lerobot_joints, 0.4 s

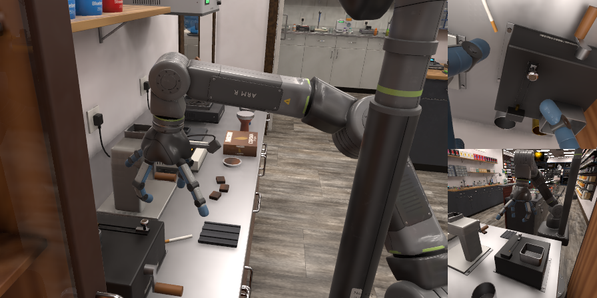R joints -28 37 80 72 139 -92 129, 162 511 198, 4 11 -99, -86 50 2, 74, tips 0 -51 147, 114 0 129, 0 38 141, -114 0 129. Camera -464 297 596, 90 13 -41, 16 -99 4
{"j1.pos": -27.7, "j2.pos": 37.4, "j3.pos": 79.6, "j4.pos": 72.3, "j5.pos": 139.5, "j6.pos": -92.0, "j7.pos": 128.7, "grip.pos": 49, "thumb_x.pos": 0.0, "thumb_y.pos": -51.4, "thumb_z.pos": 147.0, "index_x.pos": 114.1, "index_y.pos": 0.0, "index_z.pos": 129.0, "middle_x.pos": 0.0, "middle_y.pos": 38.3, "middle_z.pos": 140.7, "ring_x.pos": -114.1, "ring_y.pos": 0.0, "ring_z.pos": 129.0}

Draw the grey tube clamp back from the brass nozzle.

{"j1.pos": -34.7, "j2.pos": 41.5, "j3.pos": 77.3, "j4.pos": 68.8, "j5.pos": 134.6, "j6.pos": -90.7, "j7.pos": 121.3, "grip.pos": 27, "thumb_x.pos": 0.0, "thumb_y.pos": -32.8, "thumb_z.pos": 134.7, "index_x.pos": 114.2, "index_y.pos": 0.0, "index_z.pos": 129.0, "middle_x.pos": 0.0, "middle_y.pos": 21.1, "middle_z.pos": 132.8, "ring_x.pos": -114.2, "ring_y.pos": 0.0, "ring_z.pos": 129.0}
